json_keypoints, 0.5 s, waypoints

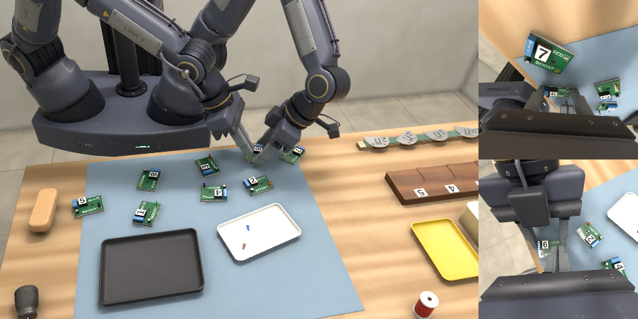R 307 322 39, 9 49 -87, 98 -19 0, 3. L 293 354 17, -10 -51 -85, 98 -19 0, 54. Camera 1014 278 636, -75 3 -67, 1 100 4
{"right": {"points": [296.0, 263.2, 143.3, 296.0, 324.3, 39.4, 318.7, 320.0, 39.4]}, "left": {"points": [304.9, 415.4, 119.3, 329.2, 346.9, 17.0, 256.7, 360.7, 17.1]}}

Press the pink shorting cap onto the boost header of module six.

{"right": {"points": [295.8, 263.4, 133.1, 296.9, 324.2, 29.2, 316.7, 320.4, 29.2]}, "left": {"points": [305.1, 415.3, 119.1, 323.9, 347.9, 16.7, 262.3, 359.7, 16.8]}}
